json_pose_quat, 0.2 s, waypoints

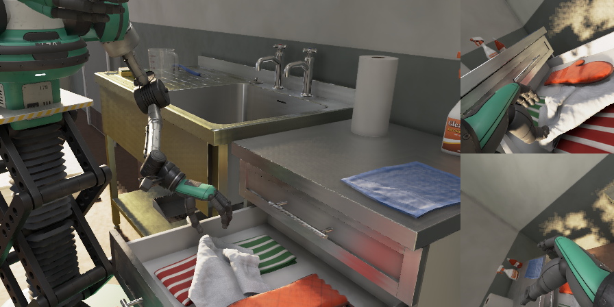R 485 -100 675, 32 94 -12, 94 -33 -12, 96, tips 15 -12 123, 21 106 124, 4 106 125, -13 107 122, -28 104 102. L 460 190 109, 37 9 -93, -85 -38 -37, 56, tips 15 -11 124, 21 -82 126, 4 -82 126, -12 -83 122, -28 -84 109. Camera 1075 -545 651, -57 75 -34, 79 61 1
{"right": {"position": [0.485, -0.100, 0.675], "rotation": [0.419, -0.632, -0.398, -0.516], "gripper": 0.096, "thumb": [0.015, -0.012, 0.123], "index": [0.021, 0.106, 0.124], "middle": [0.004, 0.106, 0.125], "ring": [-0.013, 0.107, 0.122], "little": [-0.028, 0.104, 0.102]}, "left": {"position": [0.460, 0.190, 0.109], "rotation": [0.142, -0.820, 0.540, -0.131], "gripper": 0.056, "thumb": [0.015, -0.011, 0.124], "index": [0.021, -0.082, 0.126], "middle": [0.004, -0.082, 0.126], "ring": [-0.012, -0.083, 0.122], "little": [-0.028, -0.084, 0.109]}}

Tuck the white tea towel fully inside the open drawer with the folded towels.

{"right": {"position": [0.485, -0.100, 0.674]}, "left": {"position": [0.462, 0.186, 0.152], "rotation": [0.162, -0.815, 0.536, -0.151], "middle": [0.004, -0.083, 0.125]}}
